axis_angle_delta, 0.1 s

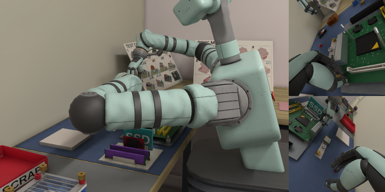R 508 -281 131, 0 0 -100, 34 94 0, 25, tips 12 20 104, 20 58 106, 5 58 106. L 444 6 38, 0 0 -100, -50 87 0, 5, tips 18 -31 104, 20 -45 104, 5 -52 105. Base. Camera 82 979 449, 28 -92 -27, -96 -29 0

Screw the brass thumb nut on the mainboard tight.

right position: 0.0 0.0 0.0; gripper: 2.6; thumb: 0.0 0.0 0.0; index: 0.0 0.1 0.0; middle: 0.0 -0.1 0.0
left position: 0.3 0.2 0.0; rotation: 0.70 0.05 0.71 0.3; gripper: 0.8; thumb: -0.1 0.2 0.0; index: 0.0 -0.1 0.0; middle: 0.0 -0.2 0.0
base: 0.0 0.0 0.0
